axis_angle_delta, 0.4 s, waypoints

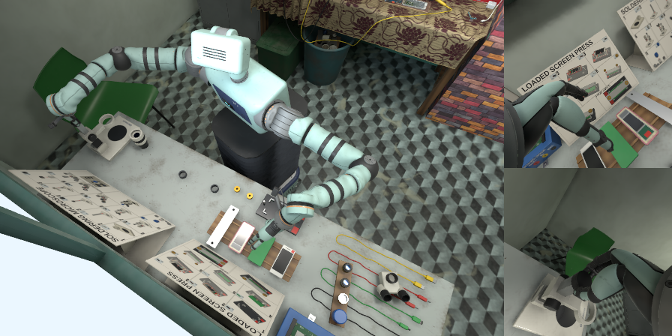R 623 -442 235, 0 0 -100, 3 -100 0, 26, tips 13 20 104, 17 60 106, 4 58 105. L 404 435 229, 5 -31 -95, -100 -10 -2, 81, tips 13 10 103, 18 -89 104, 3 -90 105. Base. Camera 558 625 1159, -29 -37 -89, -72 69 -5

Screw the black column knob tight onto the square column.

right position: 0.0 0.1 0.1; rotation: 0.01 0.01 1.00 35.5; gripper: 3.0; thumb: 0.0 -0.3 0.0; index: 0.0 0.2 0.0; middle: 0.0 0.2 0.0
left position: 0.0 0.0 0.0
base: 0.0 0.0 0.0
